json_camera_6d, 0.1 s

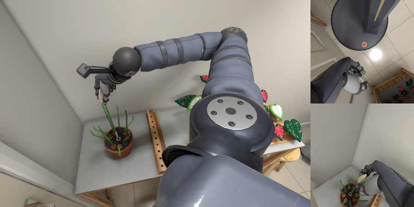R -192 -16 548, -23 77 59, -59 -59 55, 21, tips 15 33 125, 22 69 127, 3 69 127, -10 40 66, -21 39 59. L -51 1001 508, 22 97 -7, 9 -9 -99, 21, tips 15 -29 124, 21 -64 125, 4 -65 125, -12 -65 122, -28 -67 109. Base. Head -56 49. Camera 1636, 0 -66 -75
{"right": {"position": [-0.192, -0.016, 0.548], "rotation": [-0.773, 0.219, -0.595, -0.589, -0.595, 0.547], "gripper": 0.021, "thumb": [0.015, 0.033, 0.125], "index": [0.022, 0.069, 0.127], "middle": [0.003, 0.069, 0.127], "ring": [-0.010, 0.040, 0.066], "little": [-0.021, 0.039, 0.059]}, "left": {"position": [-0.051, 1.001, 0.508], "rotation": [0.972, -0.209, 0.103, 0.087, -0.088, -0.992], "gripper": 0.021, "thumb": [0.015, -0.029, 0.124], "index": [0.021, -0.064, 0.125], "middle": [0.004, -0.065, 0.125], "ring": [-0.012, -0.065, 0.122], "little": [-0.028, -0.067, 0.109]}, "base": [0.000, 0.000, 0.000], "head": [-0.978, 0.849]}

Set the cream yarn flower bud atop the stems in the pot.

{"right": {"position": [-0.193, -0.016, 0.549], "rotation": [-0.776, 0.218, -0.592, -0.589, -0.586, 0.556], "gripper": 0.006, "thumb": [0.016, 0.040, 0.123], "index": [0.022, 0.066, 0.126], "middle": [0.003, 0.065, 0.126], "ring": [-0.010, 0.040, 0.066], "little": [-0.021, 0.039, 0.059]}, "left": {"position": [-0.051, 1.001, 0.508], "rotation": [0.972, -0.209, 0.103, 0.087, -0.088, -0.992], "gripper": 0.021, "thumb": [0.015, -0.029, 0.125], "index": [0.021, -0.064, 0.125], "middle": [0.004, -0.065, 0.126], "ring": [-0.012, -0.065, 0.122], "little": [-0.028, -0.067, 0.109]}, "base": [0.000, 0.000, 0.000], "head": [-0.977, 0.849]}
